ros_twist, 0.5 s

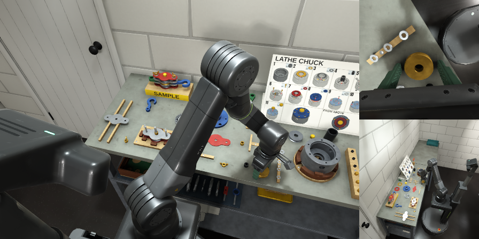R 371 -328 15, 0 0 -100, -86 51 0, 73. Base. Camera -203 -214 921, 63 23 -75, 28 -96 -7

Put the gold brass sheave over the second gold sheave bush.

twist: {linear: {x: -0.001, y: -0.001, z: -0.002}, angular: {x: 0.00, y: 0.00, z: 0.00}}
gripper: {position: 0.048}
cmd_vel: {linear: {x: 0.000, y: 0.000}, angular: {z: 0.000}}
